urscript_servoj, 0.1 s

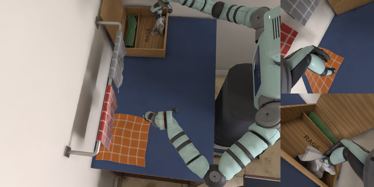R joints 42 43 4 77 72 -104 32, 589 -429 111, -15 -1 -99, 99 0 -15, 0, tips 12 31 105, 17 42 105, 3 42 105. L joints 62 63 -54 103 84 -73 50, 548 207 121, -8 4 -100, -90 42 9, 31, tips 13 -17 105, 18 -61 105, 3 -61 105. Torso joints 227. Base. Camera 453 565 1364, 13 -37 -92, -99 -12 -9
servoj([0.7306, 0.7569, 0.0714, 1.3435, 1.2510, -1.8203, 0.5607]) # right
rq_move(255) # right
set_thumb([0.012, 0.031, 0.105]) # right
set_index([0.017, 0.042, 0.105]) # right
set_middle([0.003, 0.042, 0.105]) # right
servoj([1.0849, 1.1064, -0.9385, 1.8060, 1.4696, -1.2664, 0.8703]) # left
rq_move(157) # left
set_thumb([0.013, -0.017, 0.105]) # left
set_index([0.018, -0.061, 0.105]) # left
set_middle([0.003, -0.061, 0.105]) # left
set_torso([0.227])
set_base([0.000, 0.000, 0.0000])

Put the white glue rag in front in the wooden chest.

servoj([0.7722, 0.7415, 0.0463, 1.2596, 1.2082, -1.7735, 0.5150]) # right
set_thumb([0.014, 0.048, 0.099]) # right
set_index([0.016, 0.030, 0.100]) # right
set_middle([0.004, 0.036, 0.102]) # right
set_index([0.018, -0.061, 0.106]) # left
set_base([0.000, 0.000, 0.0002])
